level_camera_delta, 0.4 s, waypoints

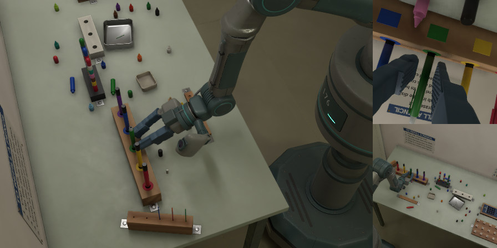R -136 1139 691, -85 44 -30, 33 0 -94, 25. Base. Camera 1217, -1 83 55, 100 1 0

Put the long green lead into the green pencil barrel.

R540483498500500500486 B500500500
